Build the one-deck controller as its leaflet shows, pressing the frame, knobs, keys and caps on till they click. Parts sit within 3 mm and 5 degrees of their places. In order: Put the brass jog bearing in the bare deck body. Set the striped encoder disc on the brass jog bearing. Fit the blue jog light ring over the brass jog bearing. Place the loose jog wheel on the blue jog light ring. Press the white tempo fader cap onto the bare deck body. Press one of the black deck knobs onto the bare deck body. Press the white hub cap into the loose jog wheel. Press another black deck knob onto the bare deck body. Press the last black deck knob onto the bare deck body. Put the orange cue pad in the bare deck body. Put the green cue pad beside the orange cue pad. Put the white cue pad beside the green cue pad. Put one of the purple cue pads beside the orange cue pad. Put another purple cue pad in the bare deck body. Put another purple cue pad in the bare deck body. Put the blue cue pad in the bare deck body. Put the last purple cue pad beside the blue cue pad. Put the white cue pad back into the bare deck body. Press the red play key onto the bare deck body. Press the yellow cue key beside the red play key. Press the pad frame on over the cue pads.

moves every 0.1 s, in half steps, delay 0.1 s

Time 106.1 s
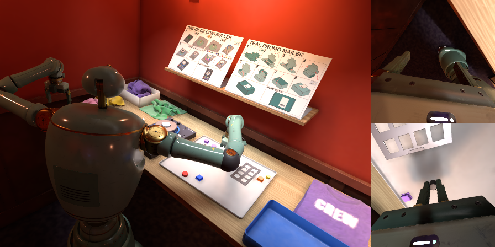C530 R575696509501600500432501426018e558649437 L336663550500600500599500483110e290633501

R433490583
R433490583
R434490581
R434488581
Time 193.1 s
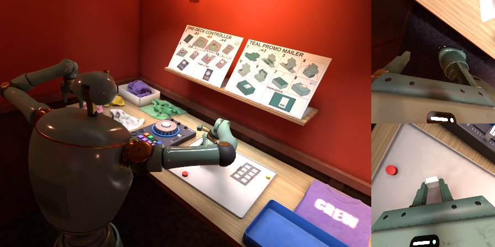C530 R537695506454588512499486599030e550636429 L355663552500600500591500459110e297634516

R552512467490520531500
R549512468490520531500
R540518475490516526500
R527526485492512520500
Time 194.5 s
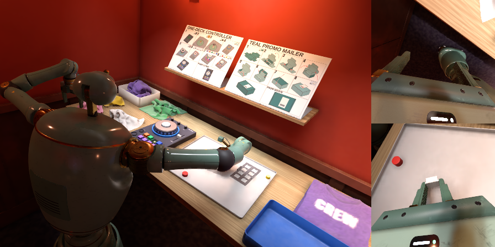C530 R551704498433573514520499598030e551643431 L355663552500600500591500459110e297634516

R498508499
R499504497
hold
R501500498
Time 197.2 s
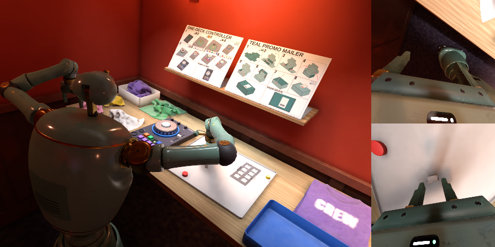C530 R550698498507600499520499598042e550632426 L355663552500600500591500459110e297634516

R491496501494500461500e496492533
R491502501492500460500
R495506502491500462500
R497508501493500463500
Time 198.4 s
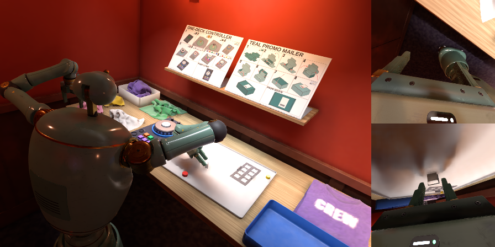C530 R548701499569571487519499598042e543625453 L355663552500600500591500459110e297634516

hold
R498500499
R500502500
R500510500
R500518500500502500500
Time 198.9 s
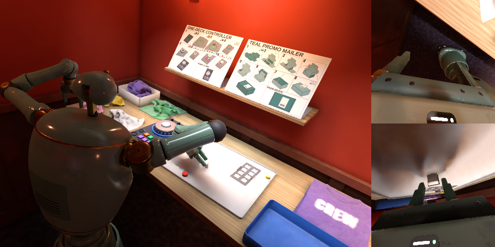C530 R548702499570570487519499598042e543625453 L355663552500600500591500459110e297634516

R498518499
R498512499
hold
R501502498
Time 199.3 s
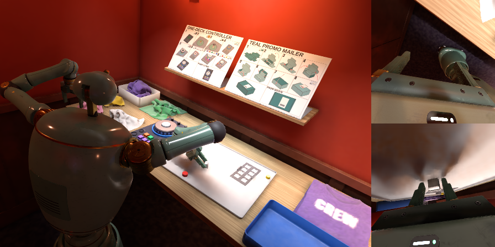C530 R548705499570570486520499598042e542627455 L355663552500600500591500459110e297634516

R501500498500500500460
R500500500500500500460
R500498500500500500460
hold
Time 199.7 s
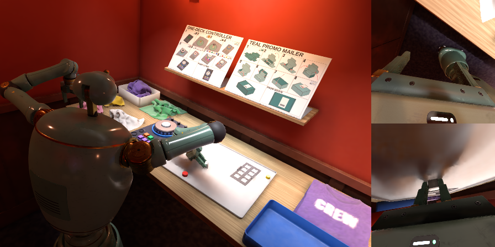C530 R548706499570570486520499598025e543627455 L355663552500600500591500459110e297634516

hold
hold
R498490499502500501500
R498478499503500503500
R498462499506502513500
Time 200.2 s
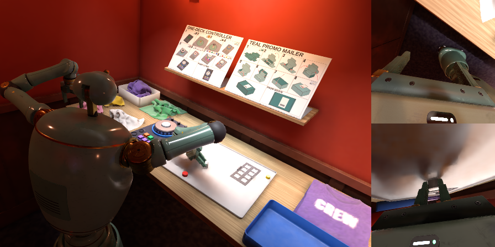C530 R548704499569571487520498598025e543627454 L355663552500600500591500459110e297634516

R496454500510506523500
R482458508514508529500
R466468517516508530500
R453478522517508533500
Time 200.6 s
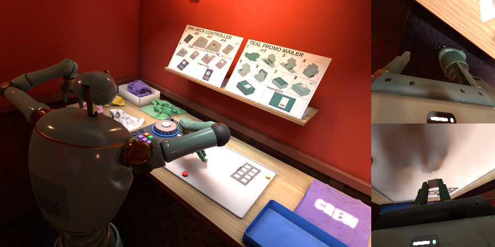C530 R545696500556582491525494597025e545624445 L355663552500600500591500459110e297634516

R447484525517508533500
R446486524517508533500
R445488526517508534500
R445488526517508534500
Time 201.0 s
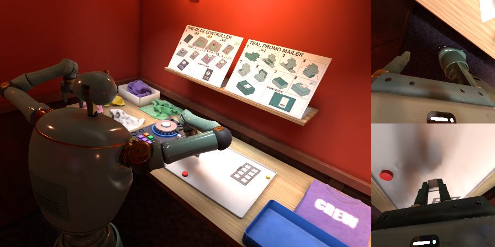C530 R534692505535594499532489594025e546626442 L355663552500600500591500459110e297634516

R445488526517508533500
R445488526517508533500
R443488525517508534500
R443490525517508534500
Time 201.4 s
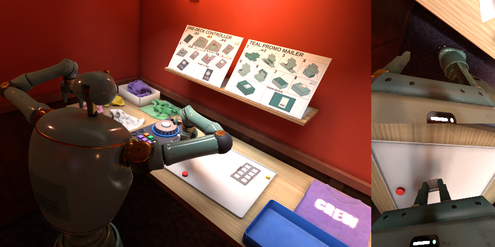C530 R523690511512599510541486590025e548630440 L355663552500600500591500459110e297634516

R443492525517508534500
R445494526518508535500
R443496525519508533500
R443498525517508533500
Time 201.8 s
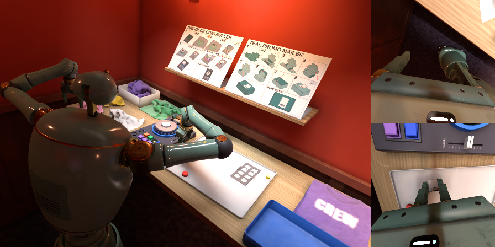C530 R511688516489597522549486586025e549635439 L355663552500600500591500459110e297634516

R443500525517508534500
R443500525517508534500
R443500525518508535500
R442498527519508533500
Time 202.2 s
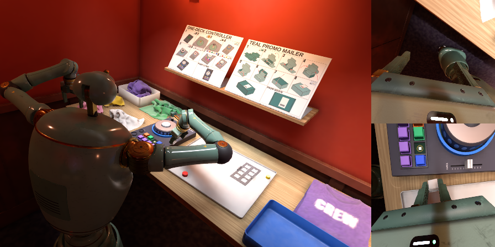C530 R499688522468588534557489582025e550641438 L355663552500600500591500459110e297634516

R442498527517508533500
R440500526517508534500
R441500524518508535500
R443500525519508533500
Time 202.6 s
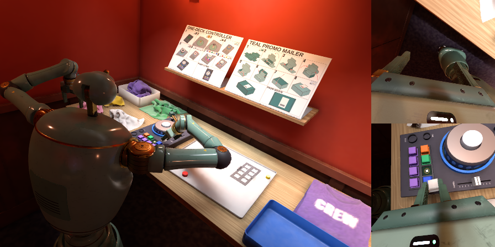C530 R487688528451574547564493577025e550647438 L355663552500600500591500459110e297634516

R446500524517506533500
R451508520512504524500
R459518516507504516500e493522519
R475524509503502508500e495514513
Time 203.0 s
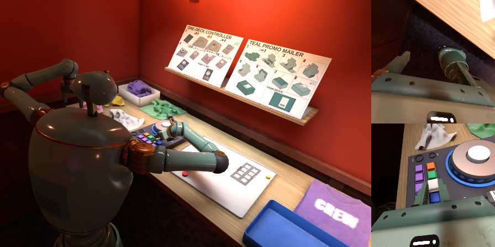C530 R477689532440558556567498574025e549655440 L355663552500600500591500459110e297634516

R490524503
R499522497
R501518498
hold
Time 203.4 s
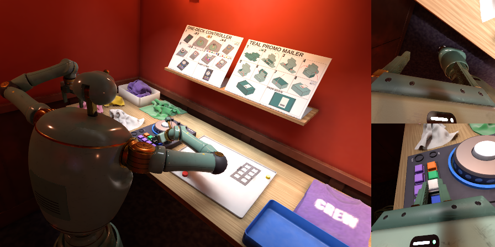C530 R475694533439556557568499573025e548657442 L355663552500600500591500459110e297633516

R498502499
hold
hold
R501502498
R503506499
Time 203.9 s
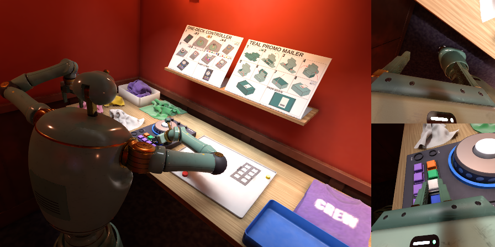C530 R474694533439556557568499573025e548658442 L355663552500600500591500459110e297633516

R503508499
R500506500
R498506499
hold
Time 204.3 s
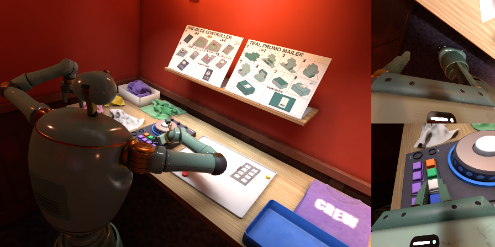C530 R475696533439556557568499573025e548659442 L355663552500600500591500459110e297633516

R501502498
hold
hold
R501500498500500500515
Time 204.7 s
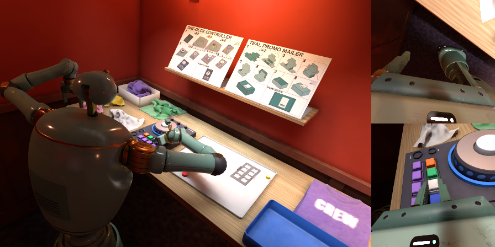C530 R475696533439556557568499573025e548659442 L354663552500600500591500459110e297633516

R501500498500500500508
hold
hold
hold
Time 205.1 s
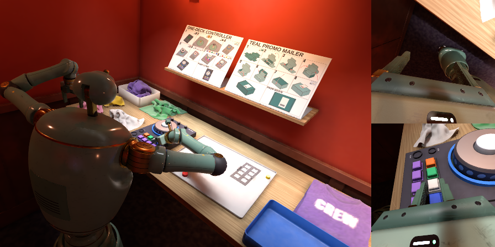C530 R475697533439556557568499573033e548659441 L355663552500600500591500459110e297633516

hold
R498492499
R498484499
R500476500
R501472498499500497500
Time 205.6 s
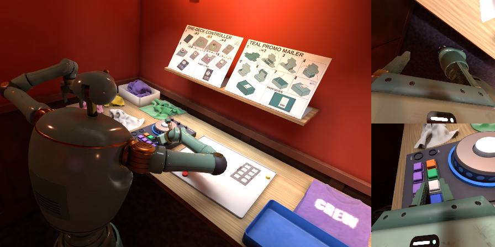C530 R475695533439556557568499573033e548658441 L355663552500600500591500459110e297633516

R507468492493500491500
R515472482485500483500
R529486464480500479500
R540502447477500476504
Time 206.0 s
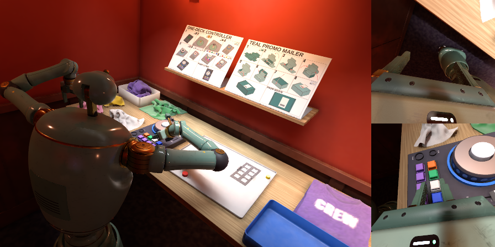C530 R477689531444564553568499573033e549653442 L355663552500600500591500459110e297633516

R550508438476500473500
R553510435474500473500
R555510431474500473500
R556510429474500473500e505472465
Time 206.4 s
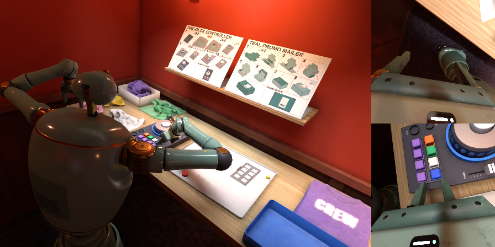C530 R488690518458581540568499573037e550647436 L355663552500600500591500459110e297633516

R558510428474500473500e502472467
R561510427474500473500
R562508423474500473500
R566510420474500473500
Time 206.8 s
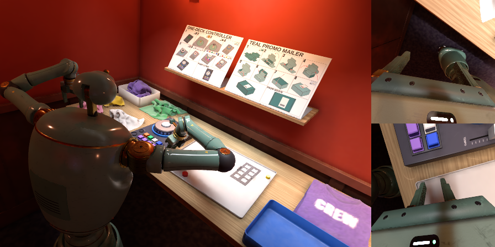C530 R500692503475594525568499573037e551642427 L355663552500600500591500459110e297633516

R569510417474500473500
R570510416476500473500
R563508422478500479500
R552508434481500482500
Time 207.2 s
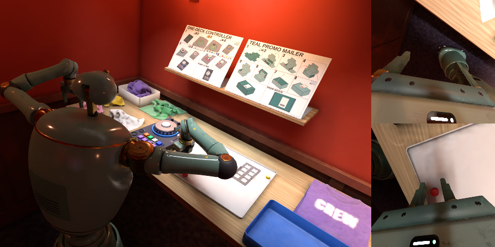C530 R514694486493599509568498573037e550641417 L355663552500600500591500459110e297633516

R535516456488500487500
R518522477492500493500
R508522490495500496500
R503516497
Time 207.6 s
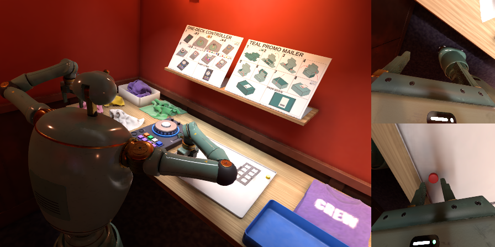C530 R521698478500600501569499573037e549643410 L355663552500600500591500459110e297633516

R499510497
hold
R500500500
hold
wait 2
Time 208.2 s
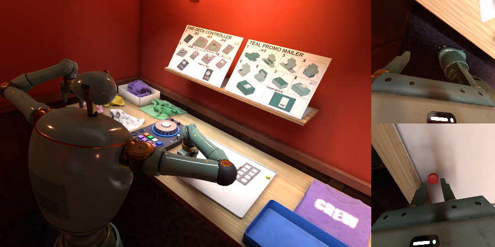C530 R521700477501600501569499573037e549643411 L355663552500600500591500459110e297633516

R500504500
R500512500500502500500
R500520500
R500526500
R500524500
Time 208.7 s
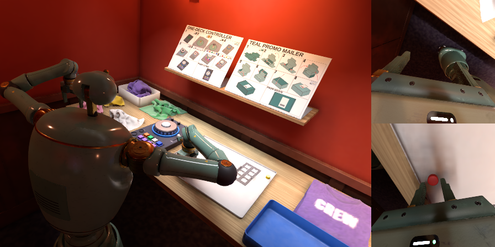C530 R521702478501600500569499572037e550644411 L355663552500600500591500459110e297633516

R500518500
R499510497
R499506497
hold
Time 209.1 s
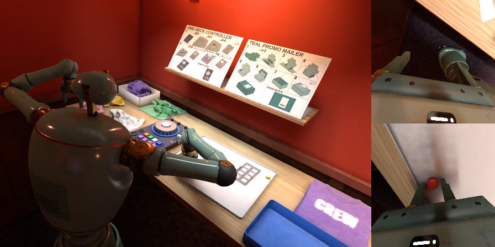C530 R521706478501600500569499572037e550645411 L355663552500600500591500459110e297633516

R500500500
R500500500500500500463
hold
hold
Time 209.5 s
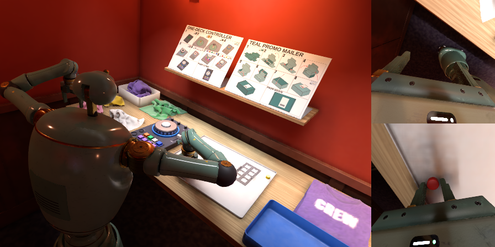C530 R521707478501600500569499572028e550645411 L355663552500600500591500459110e297633516

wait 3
R500494500
R497486501
R487472510
R473460524
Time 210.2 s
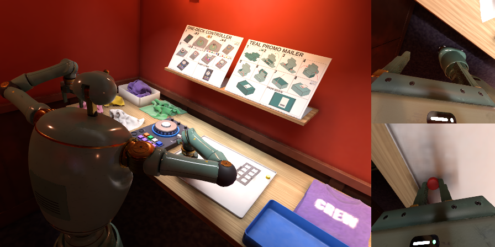C530 R521706478501600500569499572027e550644411 L355663552500600500591500459110e297633516

R451462543e505472575
R431470561e505468603
R422476568
R421476570
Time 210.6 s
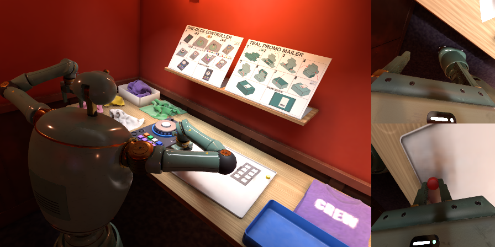C530 R511698486501600500569499572027e551639426 L355663552500600500591500459110e297633516

R420474572
R418476571
R418476571
R420478572
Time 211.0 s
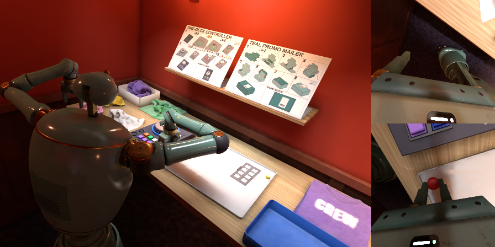C530 R494693501501600500569499572027e546635451 L355663552500600500591500459110e297634516

R418482571
R418490573
R418496573
R418498573
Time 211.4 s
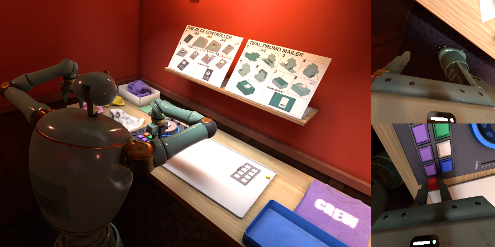C530 R477690517501600500569500572027e534633472 L355663552500600500591500459110e297634516

R417498575
R419500576
R420500574
R420500572
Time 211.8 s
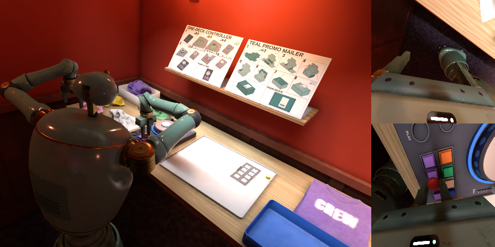C530 R459689532501600500569500572027e517632488 L355663552500600500591500459110e297634516

R427502566
R439506556
R459512538504502501500
R479520520
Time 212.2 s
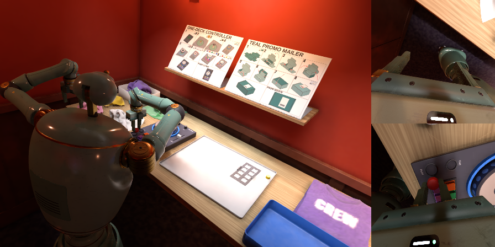C530 R444690545501600500569500572027e498633498 L354663552500600500591500459110e297634516

R494520509
R499514504
R500508500
R501506498
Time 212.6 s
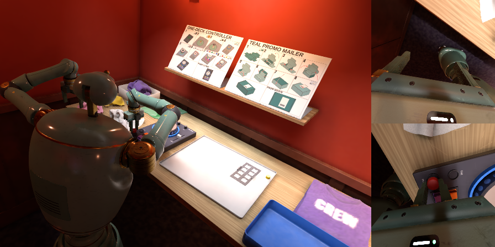C530 R441694548500600501570499572027e495635499 L355663552500600500591500459110e297634516

hold
hold
hold
R500506500
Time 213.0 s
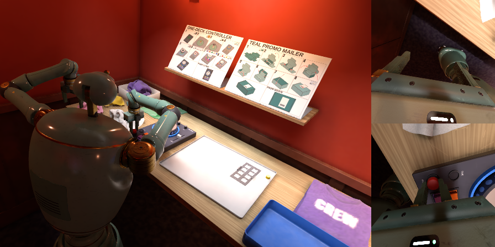C530 R441695548500600501570499572027e495636499 L355663552500600500591500459110e297634516

R502512501
R501514498
R501510498
R501510498
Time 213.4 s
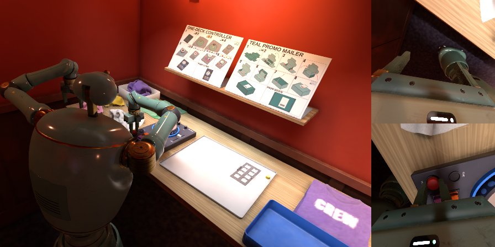C530 R441697548500600501570499572027e495637500 L355663552500600500591500459110e297634516

R500510500
R500512500
R500514500
R500514500
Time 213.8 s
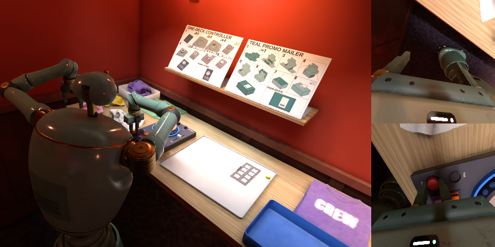C530 R441698548500600501570499572027e495638500 L354663552500600500591500459110e297634516

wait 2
R500506500
R500498500
R500496500
hold
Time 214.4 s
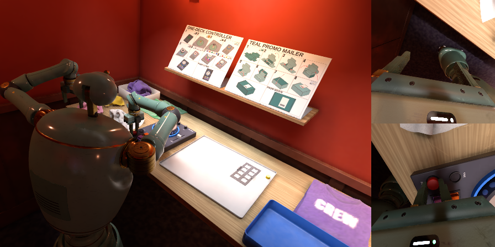C530 R441698548500600501570499572027e495638500 L355663552500600500591500459110e297634516

hold
hold
R500496500500500500514
R500496500500500500511
hold
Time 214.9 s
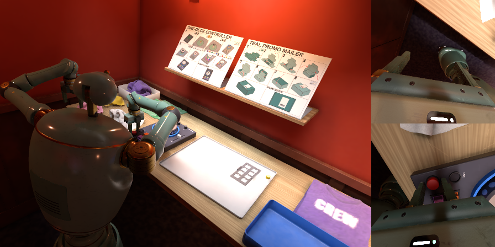C530 R441697548500600501570500572041e495638500 L354663552500600500591500459110e297634516

hold
hold
hold
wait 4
R501488498
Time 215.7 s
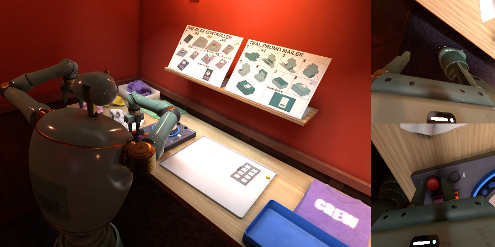C530 R441697548500600501570499572038e495637500 L355663552500600500591500459110e297634516

R501476496
R512466492500504500500
R524460488500506500500
R535460482500508500500
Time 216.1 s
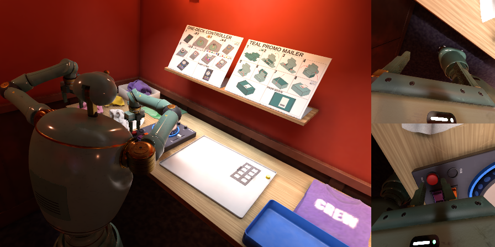C530 R443692547500600501571499570038e496635499 L354663552500600500591500459110e297634516

R538466480500506500500
R530478484500504500500
R519486490
R510492495
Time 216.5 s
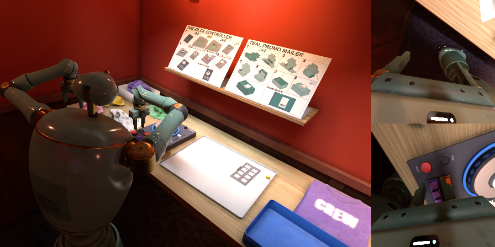C530 R450686544500600501574499568038e504631495 L355663552500600500591500459110e297634516

hold
hold
R499500497
hold
B500499501
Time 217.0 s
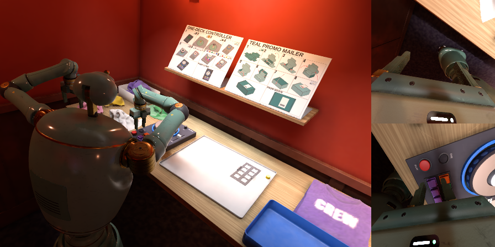C530 R451686544500600501574499568038e505630495 L355663552500600500591500459110e297634516

B503492510
B508478526
B513464544
B517455556
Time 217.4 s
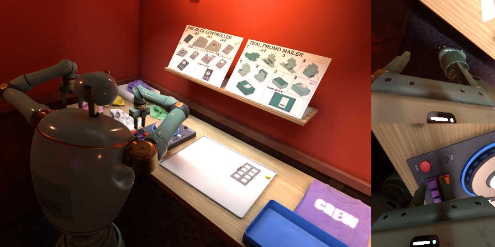C530 R450685545500600501571499570038e507630498 L354663550500600500593500462110e298634512

B519451560
B519453557
B515462547
B509475531
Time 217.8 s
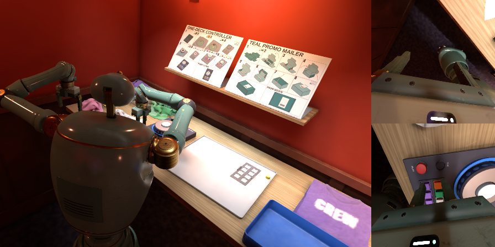C530 R452686550500600501559499581038e514630513 L356663539500600500598500478110e307634492

hold
hold
hold
hold
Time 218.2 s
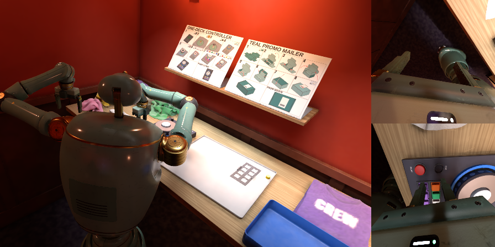C530 R451686551500600501554499584038e516630518 L356663535500600500599500483110e310634486

hold
hold
hold
R513500494
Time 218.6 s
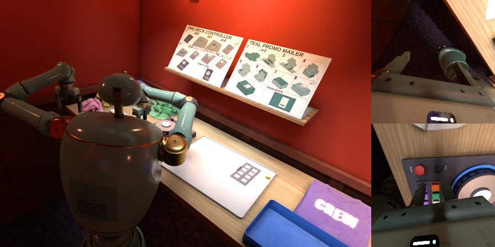C530 R452686552500600501554499584038e516630518 L357663535500600500599500483110e310634486

R530500488500502500500
R556500479500504500500
R578500470500506500500
R596500464500508500500
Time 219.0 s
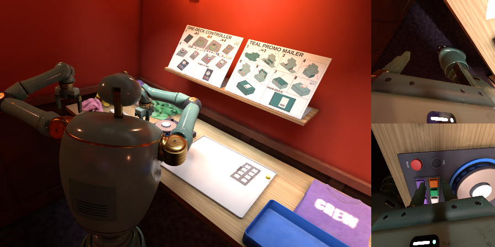C530 R458686549500600501555499583038e523630516 L357663535500600500599500483110e310634486

R604500459498508499500
R607500458498508499500
R607500458498508499500
R608502461498508499500
